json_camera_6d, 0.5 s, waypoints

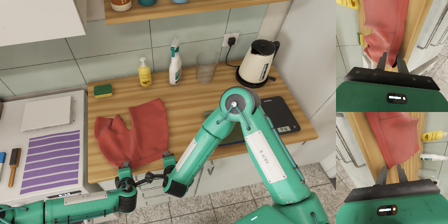R -5 200 1017, -15 -30 94, -13 -94 -32, 30. L -176 242 994, -15 -29 94, 14 94 31, 30. Base. Camera 1871, -2 -56 -83
{"right": {"position": [-0.005, 0.200, 1.017], "rotation": [-0.980, 0.174, -0.100, -0.133, -0.937, -0.324], "gripper": 0.030}, "left": {"position": [-0.176, 0.242, 0.994], "rotation": [0.977, -0.184, 0.103, 0.144, 0.939, 0.311], "gripper": 0.030}, "base": [0.000, 0.000, 0.000]}

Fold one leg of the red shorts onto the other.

{"right": {"position": [0.000, 0.214, 1.002], "rotation": [-0.981, 0.172, -0.093, -0.132, -0.933, -0.333], "gripper": 0.030}, "left": {"position": [-0.170, 0.260, 0.977], "rotation": [0.978, -0.184, 0.101, 0.143, 0.937, 0.319], "gripper": 0.030}, "base": [0.000, 0.000, 0.000]}
